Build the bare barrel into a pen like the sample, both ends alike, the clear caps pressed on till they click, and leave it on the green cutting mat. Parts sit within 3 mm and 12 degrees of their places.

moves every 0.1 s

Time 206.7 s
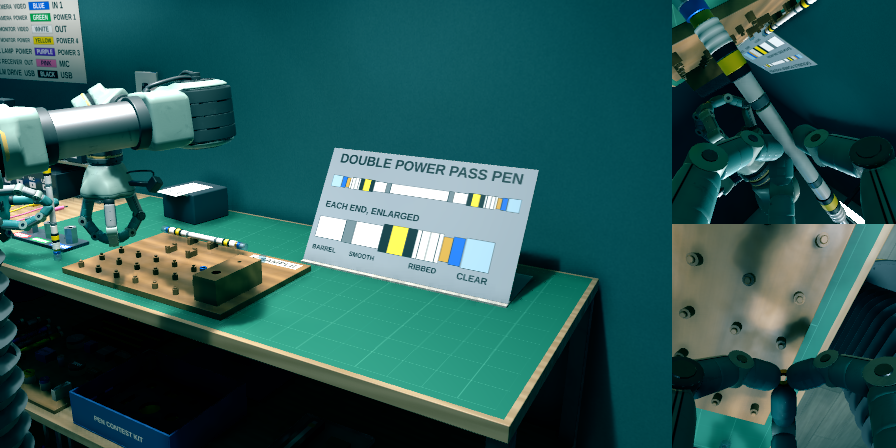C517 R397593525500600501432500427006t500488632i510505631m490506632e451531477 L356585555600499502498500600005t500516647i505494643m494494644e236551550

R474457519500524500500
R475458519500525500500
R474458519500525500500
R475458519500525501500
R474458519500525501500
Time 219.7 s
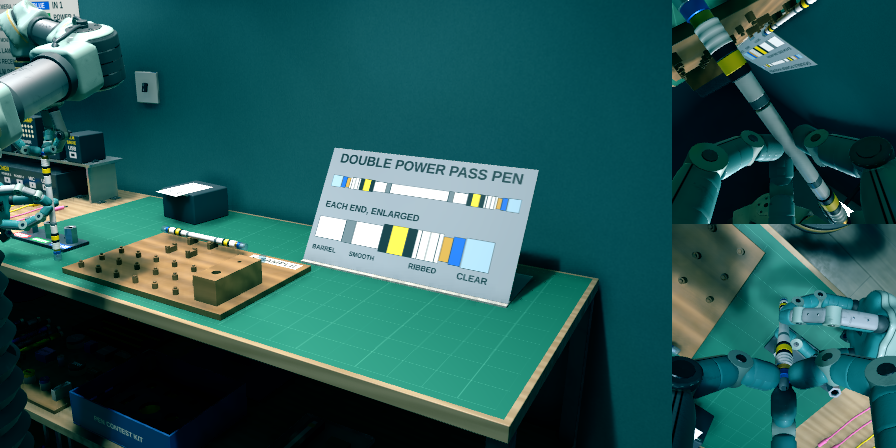C517 R357561557500600500407500538008t500488631i511506632m489506631e404513505 L356585555600499502498500600005t500516647i505494643m494494644e236551550

R501500499
hold
hold
hold
hold
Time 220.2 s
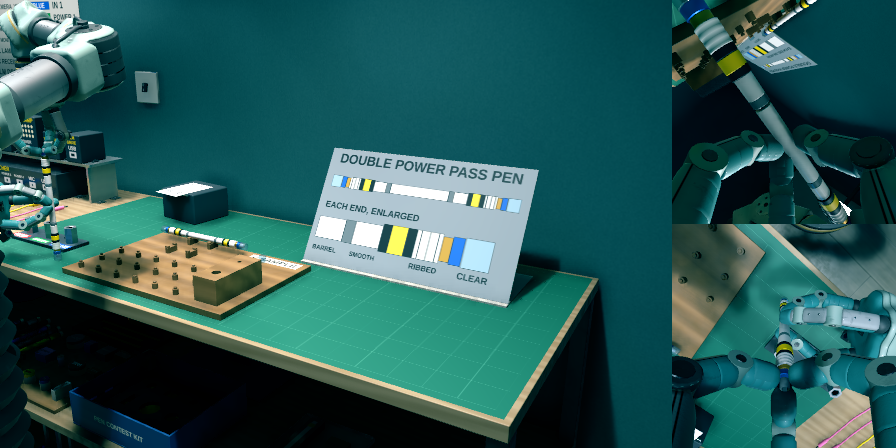C517 R357561557500600500407500537008t500488631i511506632m489506631e404513505 L356585555600499502498500600005t500516647i505494643m494494644e236551550

R501499498
hold
hold
hold
Rt500503498i493497495m506497496
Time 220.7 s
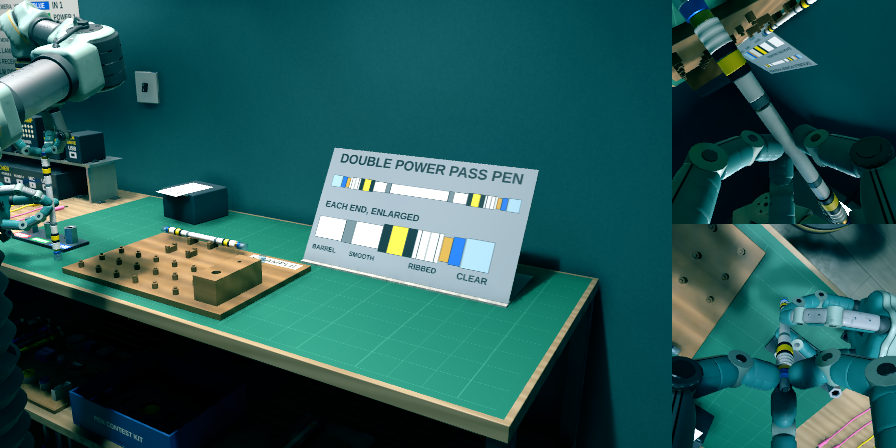C517 R357561557500600500407500537008t500488631i511506632m489506631e404513505 L356585555600499502498500600005t500516647i505494643m494494644e236551550

R500498498t500501500i498499499m502499499
R500497498t500499500i501500500m499500500
R500494498t500498500i502501500m498501500
R501485498500498500500t500496500i504502500m497502500
R505477498500497500500t500495500i504503500m495503500
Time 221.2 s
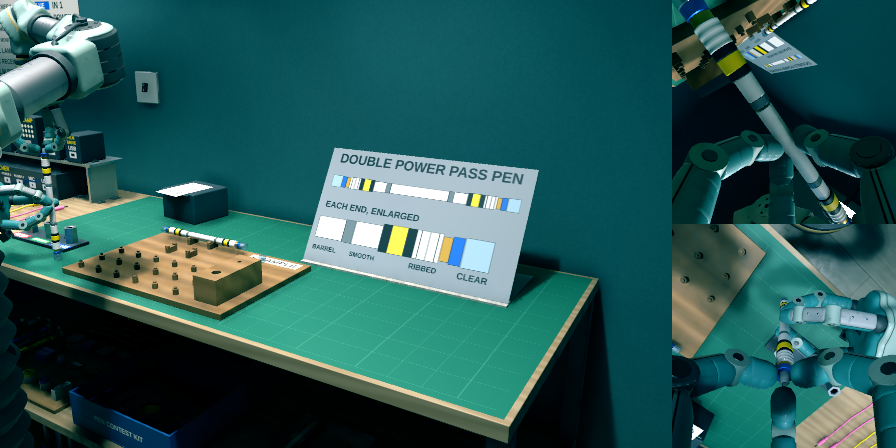C517 R357559557500600500407500536013t500485632i513507631m487507632e404512505 L356585555600499502498501600005t500516647i505494643m494494644e236551550

R523474496500496500500t500495501i503503501m496503501
R543479493500496500500i502502501
R561491491500495500500
R568502490500495500500
R569515490500495500500
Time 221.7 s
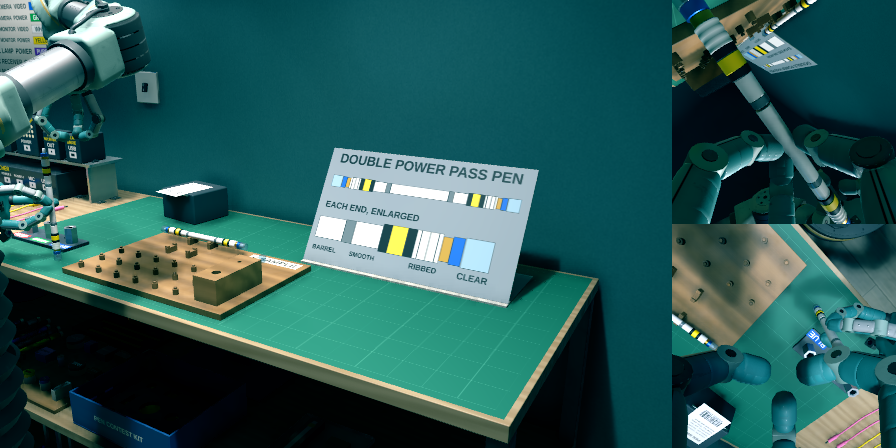C517 R377554554500600500405500530021t500481632i516509632m484509632e416507499 L356585555600499502498500600005t500516647i505494643m494494644e236551550

R567522490500495500500
R565527491500495500500
R564530491500495500500
R564531491500496500500
R564531491500496500500
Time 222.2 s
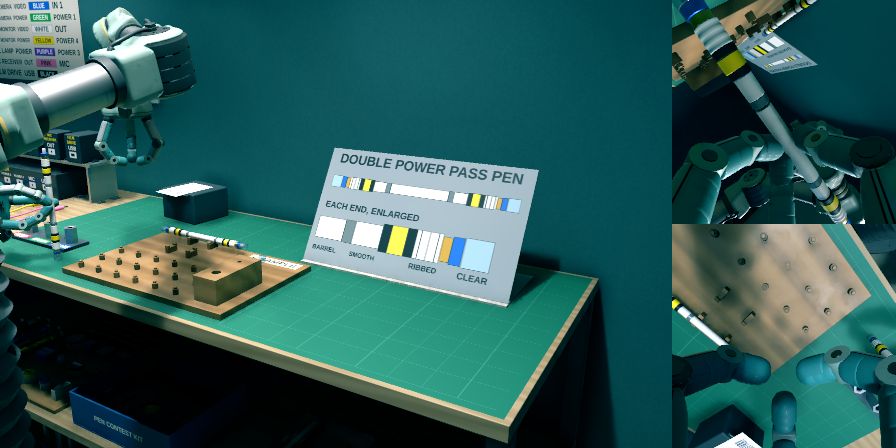C517 R403566551499600500403499524021t500481633i516509632m484509632e435514490 L356585555600499502498500600005t500516647i505494643m494494644e236551550

R565531491500496500500
R565531490500495499500
R565531491500495499500
R564531491500495499500
R564531491500495500500
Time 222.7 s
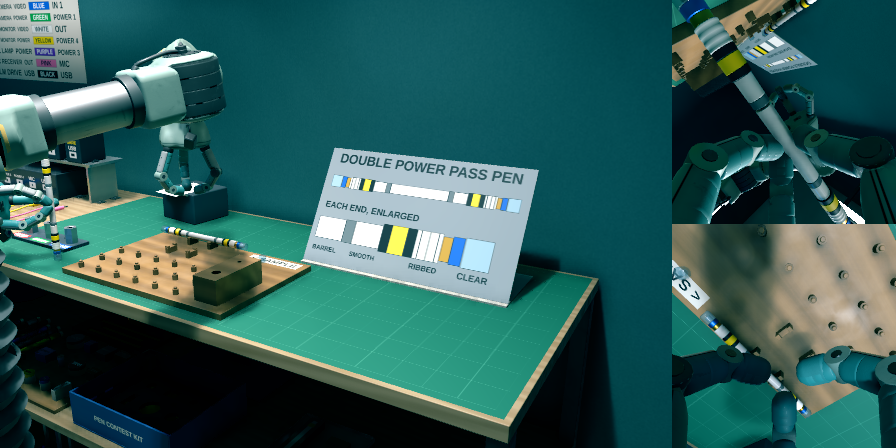C517 R430579548500600500401500517021t500481633i516509632m484509632e447522480 L356585555600499502498500600005t500516647i505494643m494494644e236551550

R564531491500495500500
R564532490500495500500
R562533491501495499500
R557539492501496499500
R549542493501496499500
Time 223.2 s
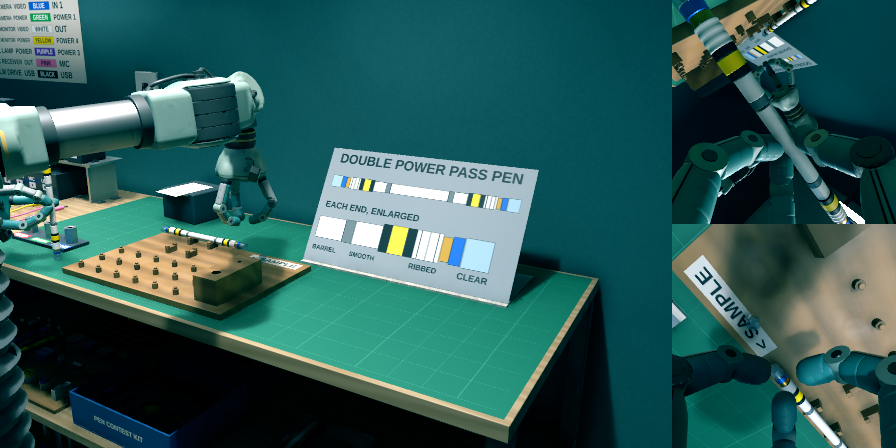C517 R456594545499600500401499510021t500481633i516509632m484509632e453530475 L356585555600499502498500600005t500516647i505494643m494494644e236551550

R534541494
R520535496
R508522498
hold
R500502499500500500500
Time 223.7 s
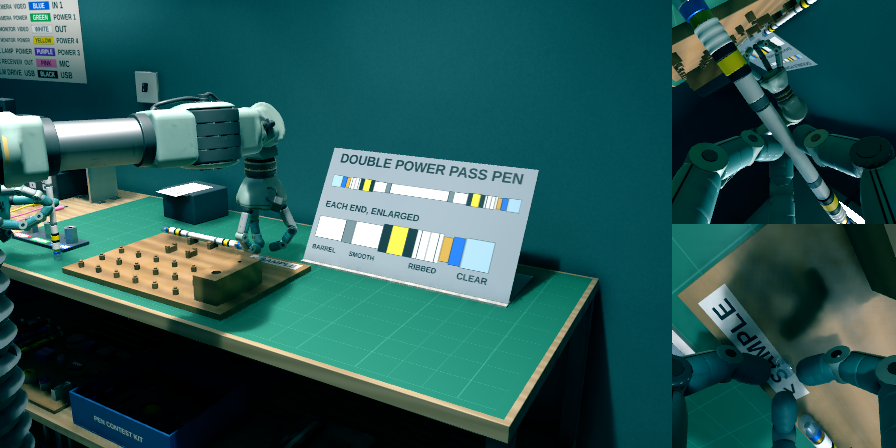C517 R463605545500600501400500508021t500481633i516509632m484509632e453538474 L356585555600499502498500600005t500516647i505494643m494494644e236551550

hold
hold
hold
R498499501
R497499503
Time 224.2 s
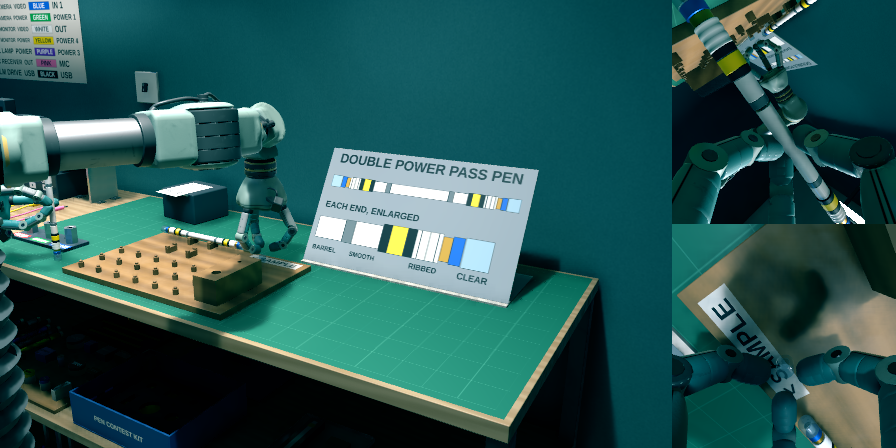C517 R463605545499600500400499508021t500481633i516509632m484509632e453538475 L356585555600499502498500600005t500516647i505494643m494494644e236551550

R497503503
R498508501
R499512499
R500513498
R500511498
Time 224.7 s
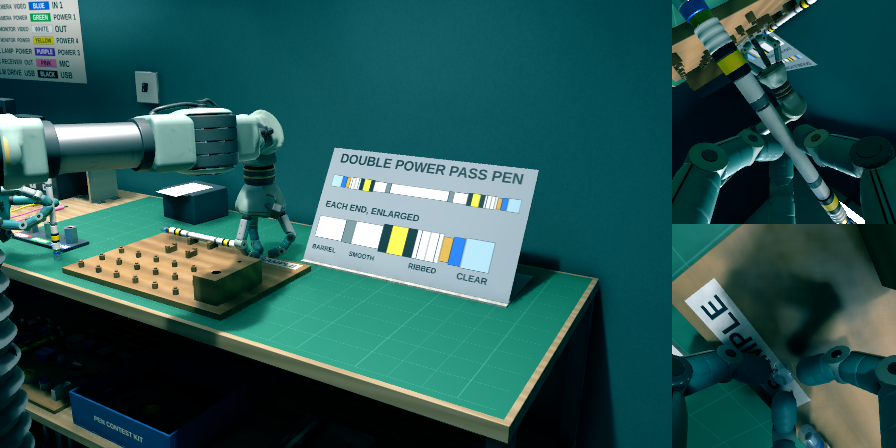C517 R462609546499600500400499508021t500481633i516509632m484509632e452540476 L356585555600499502498500600005t500516647i505494643m494494644e236551550

R500509499
R499505499
hold
hold
hold
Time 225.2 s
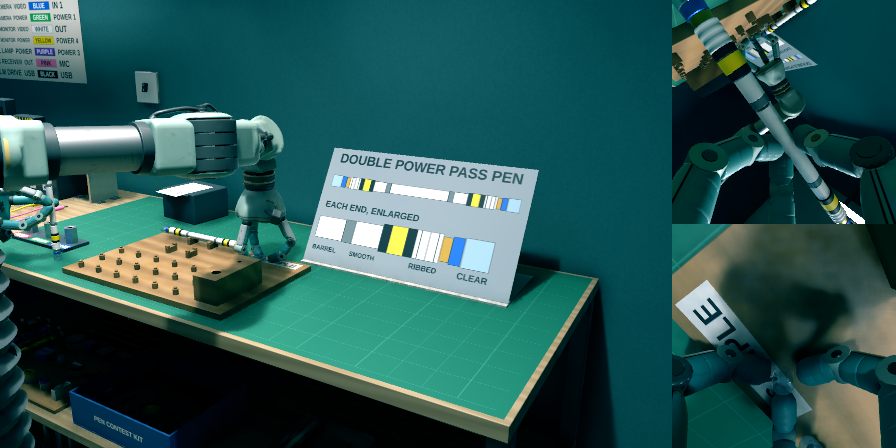C517 R462611546500600500400499508021t500481633i516509632m484509632e452542476 L356585555600499502498500600005t500516647i505494643m494494644e236551550

Rt500505500i497498500m503498500
Ri496498500m504498500
Rt500505500i496498500m504497500
Rt500504500i496498500m504497500
Rt500504500i496497500m502499500
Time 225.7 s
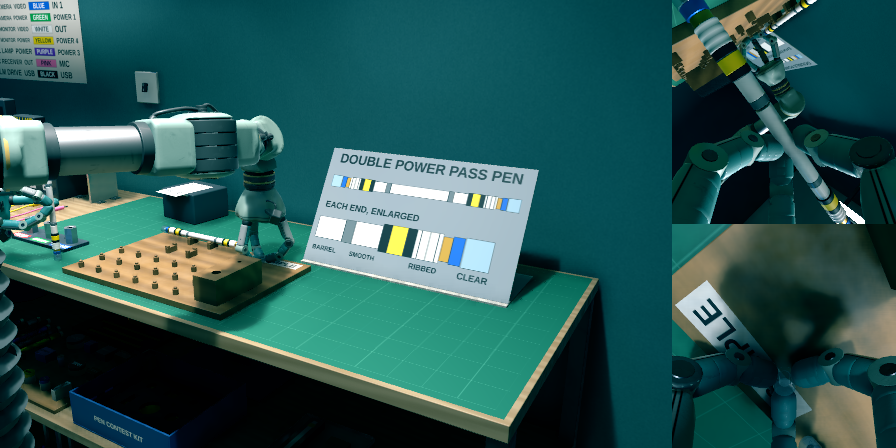C517 R462611546500600500400499508011t500487633i512507633m488507633e452542476 L356585555600499502498500600005t500516647i505494643m494494644e236551550

Rt500502498i496497497m505498497
Rt500508493i488493490m512493490
Rt500511490i484491485m517490485
Rt500508494i488493490m512493490
Rm513493490
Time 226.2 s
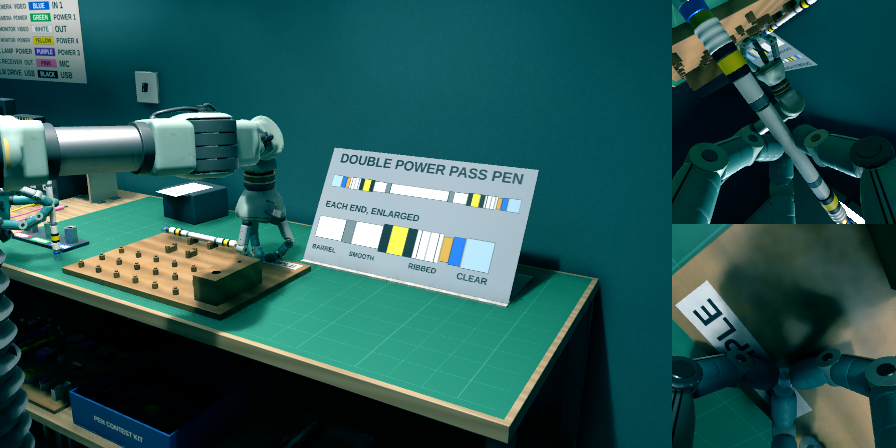C517 R462611546499600500400499508009t500488631i511506632m489507632e452542476 L356585555600499502498500600005t500516647i505494643m494494644e236551550

R500498499
R500493499t500508494
R500485499
R497474499
R492464499
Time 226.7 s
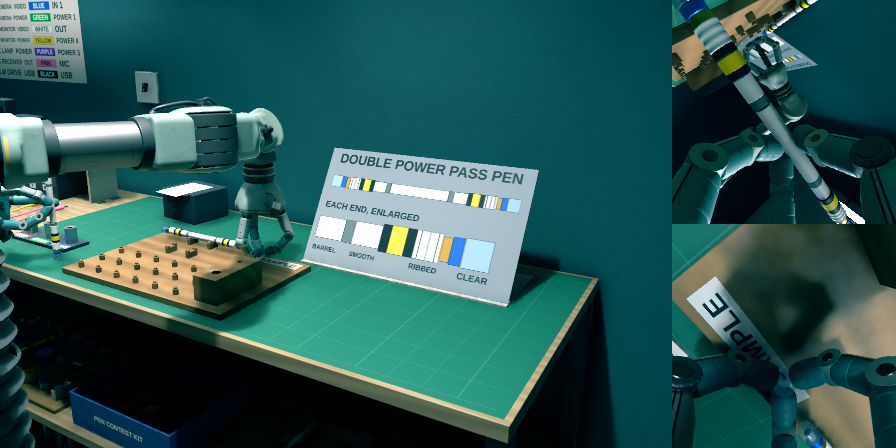C517 R462607546500600501400500508009t500488631i511506632m489507632e452540476 L356585555600499502498500600005t500516647i505494643m494494644e236551550

R478459501500501500500
R463458502500502500500e498481503
R450461504500504500500
R444463505500505500500
R441464505500505500500
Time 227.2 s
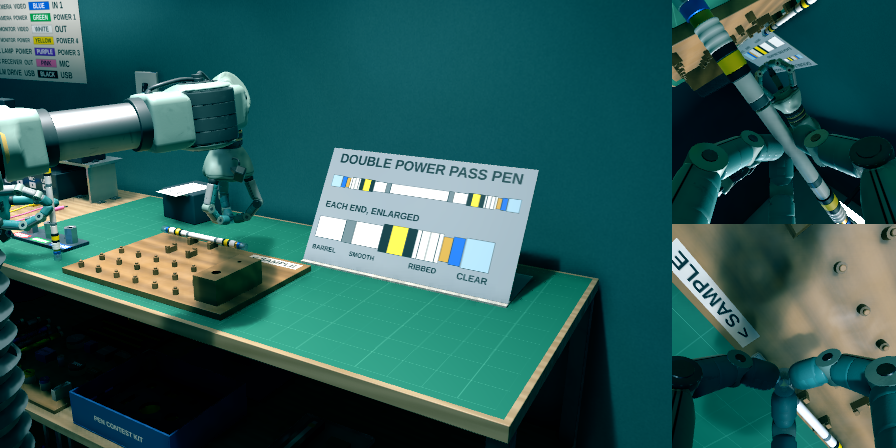C517 R445590547500600501401500513009t500488631i511506632m489507632e452531476 L356585555600499502498500600005t500516647i505494643m494494644e236551550

R441465505500505500500
R440465505500504501500
R441465505500505501500
R440465506500505501500
R441466505499505500500
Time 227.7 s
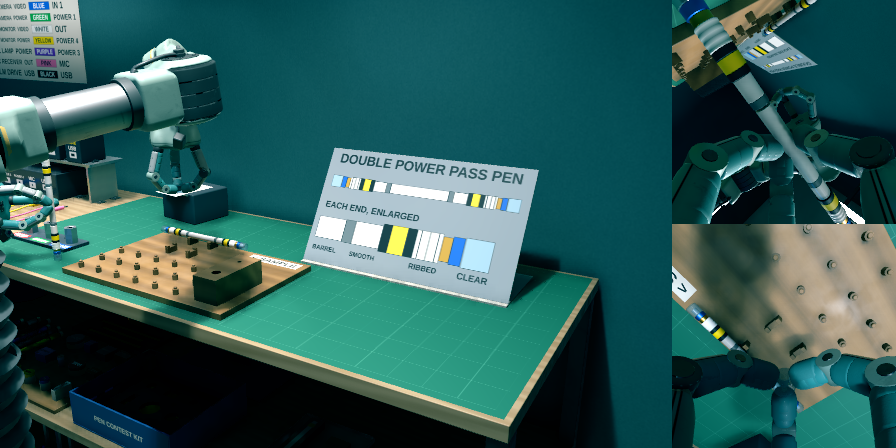C517 R420576550500600501402500520009t500488631i511506632m489507632e445523482 L356585555600499502498500600005t500516647i505494643m494494644e236551550

R441466505500504500500
R441465505500504500500
R441465505500505501500
R441465505500505501500
R441466505500505501500t500508495i487493490m513492490
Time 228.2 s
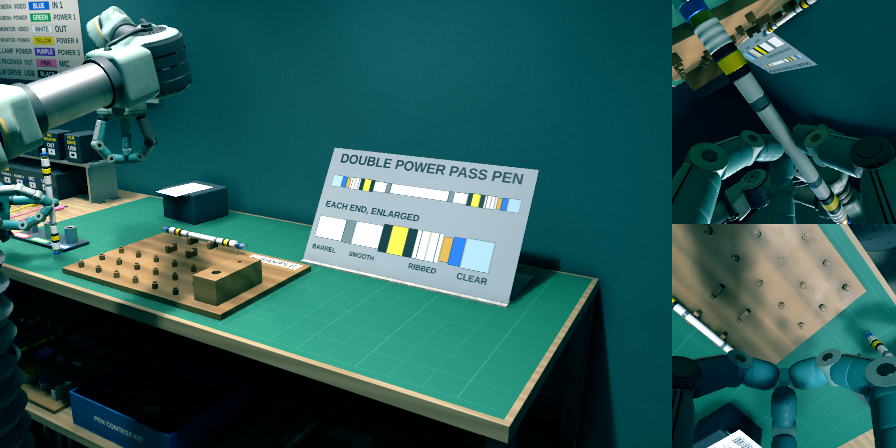C517 R396562553500600500404500526009t500488631i511506632m489507632e433514491 L356585555600499502498500600005t500516647i505494643m494494644e236551550

R441467505500505500500
R439471505500505500500
R438476505500505500500
R438484505500505501500
R441491505500505501500
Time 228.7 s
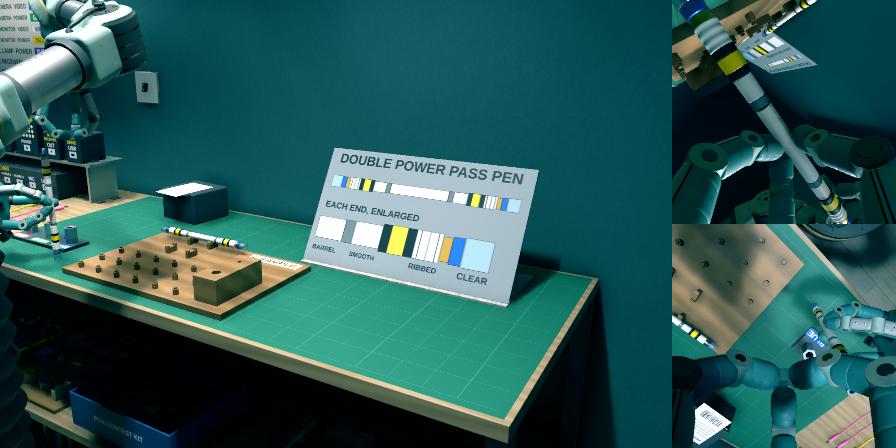C517 R370553555500600500406500533009t500487631i511506632m489506632e414506499 L356585555600499502498501600005t500516647i505494643m494494644e236551550

R450497504501504501500
R461500503501504500500
R476501501
hold
hold
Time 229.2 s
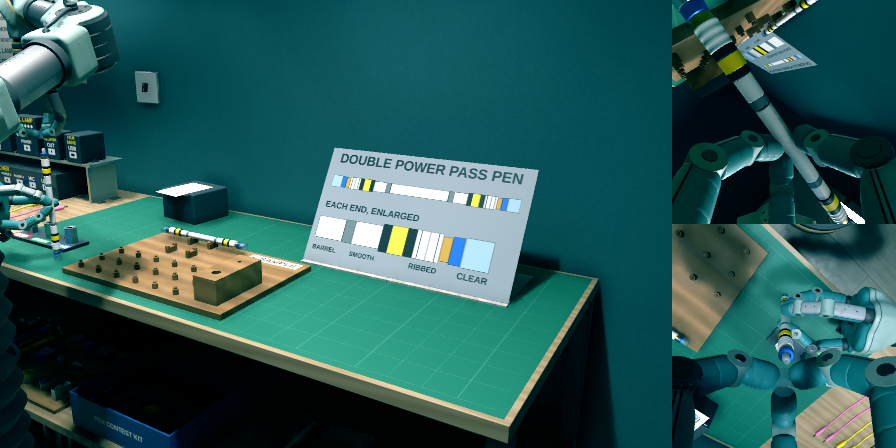C517 R357553557500600501407500537009t500487631i511506632m489506632e403506503 L356585555600499502498501600005t500516647i505494643m494494644e236551550

hold
hold
R500501499
R500504499
R500508500
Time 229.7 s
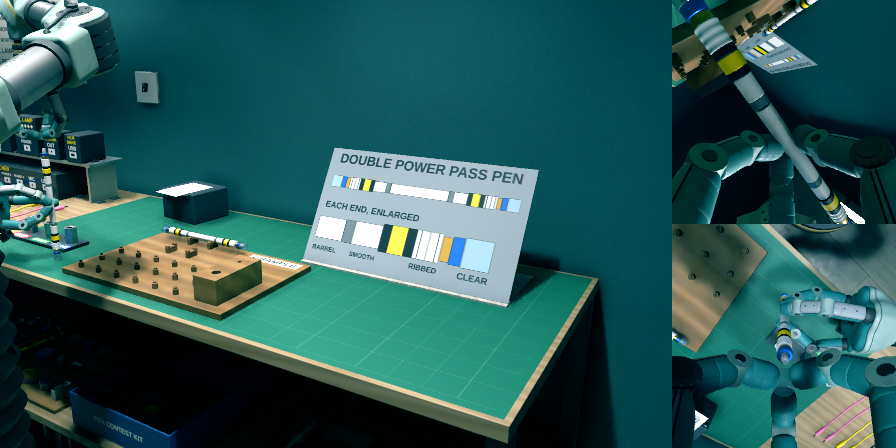C517 R357554557500600501407499537009t500487631i511506632m489506632e403507503 L356585555600499502498501600005t500516647i505494643m494494644e236551550

R500511499
R500510499
R500509499
R500506499
R500506498
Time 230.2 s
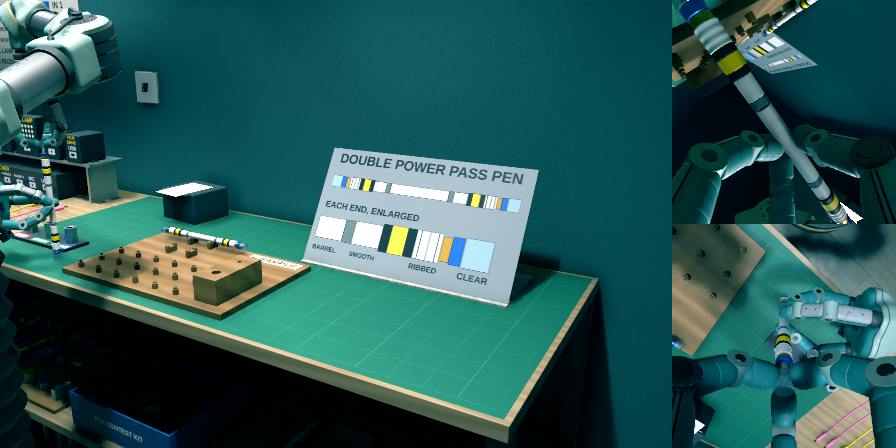C517 R357558557500600501407499537009t500487631i511506632m489506632e403510504 L356585555600499502498501600005t500516647i505494643m494494644e236551550

R500506498
R501506498
R501506499
R501505499
R501506498i486493489m514492489
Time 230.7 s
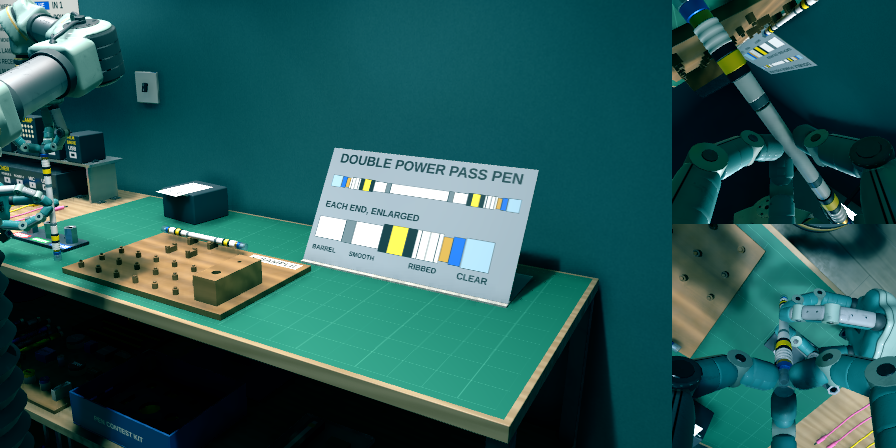C517 R357560557500600501407499537009t500488631i511506631m489506632e404511504 L356586555600499502498501600005t500516647i505494643m494494643e236551550

R500506498t500510493i484492487m516490486
R501506498t500512492i482491485m518489484
Rt500513491i481490484m519489483
R501505499t500514490i481489484
hold
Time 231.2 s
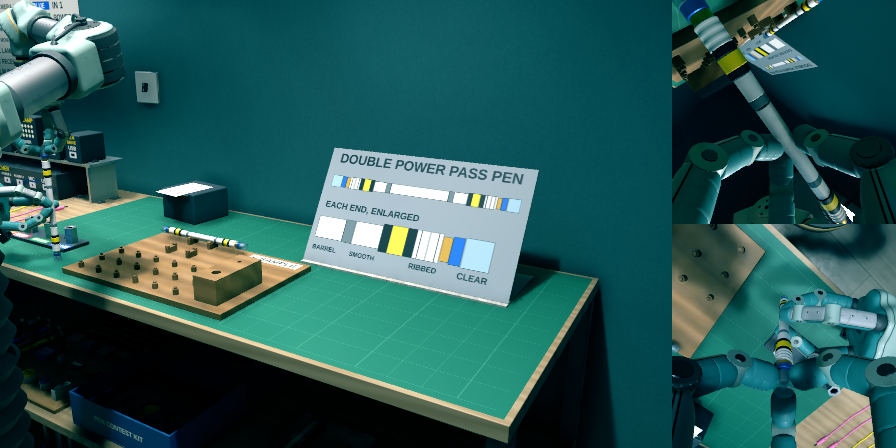C517 R357561557500600501407499537009t500488631i511506631m488506631e404512505 L356586555600500502498501600005t500516647i505494643m494494643e236551550

hold
hold
hold
R500505498
R500506498
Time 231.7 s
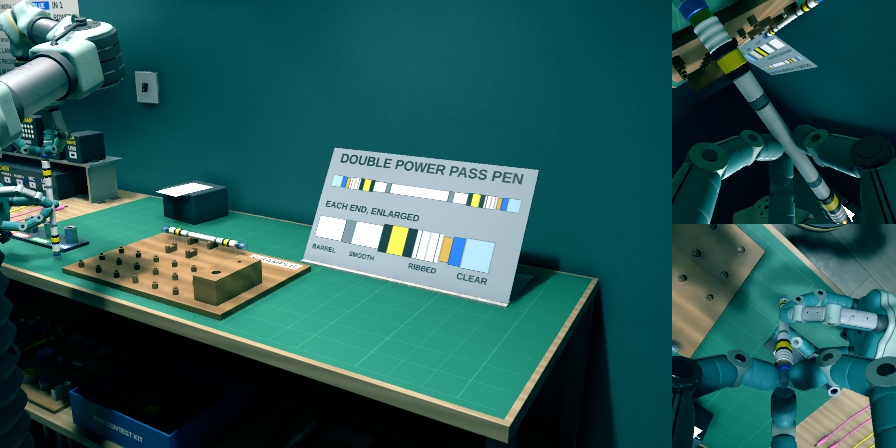C517 R357561557500600501407499537009t500488631i511506631m488506631e404512505 L356586555600500502498501600005t500516647i505494643m494494643e236551550

hold
hold
hold
hold
R501509500
